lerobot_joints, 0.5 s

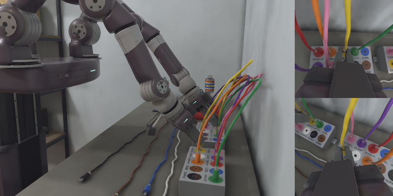R joints -13 33 73 49 132 21 -152, 550 -12 968, 54 40 -74, 59 -80 0, 13. L joints 5 31 89 23 117 11 -128, 598 198 966, 66 -11 -74, -17 -99 0, 13. Torso joints 883. Base. Camera 612 -810 1257, -27 94 -20, 96 27 0
{"right_j1.pos": -13.3, "right_j2.pos": 32.7, "right_j3.pos": 72.5, "right_j4.pos": 49.3, "right_j5.pos": 132.4, "right_j6.pos": 21.0, "right_j7.pos": -151.9, "right_grip.pos": 14, "left_j1.pos": 4.9, "left_j2.pos": 31.4, "left_j3.pos": 89.1, "left_j4.pos": 23.0, "left_j5.pos": 116.7, "left_j6.pos": 10.7, "left_j7.pos": -128.2, "left_grip.pos": 14, "t1.pos": 882.6, "forward.pos": 0.0, "left.pos": 0.0, "turn_left.pos": 0.0}

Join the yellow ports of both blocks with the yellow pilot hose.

{"right_j1.pos": -13.3, "right_j2.pos": 34.4, "right_j3.pos": 72.5, "right_j4.pos": 48.3, "right_j5.pos": 133.3, "right_j6.pos": 21.4, "right_j7.pos": -152.9, "right_grip.pos": 0, "left_j1.pos": 4.9, "left_j2.pos": 33.4, "left_j3.pos": 89.4, "left_j4.pos": 20.8, "left_j5.pos": 116.7, "left_j6.pos": 10.7, "left_j7.pos": -128.2, "left_grip.pos": 0, "t1.pos": 882.4, "forward.pos": 0.0, "left.pos": 0.2, "turn_left.pos": 0.0}
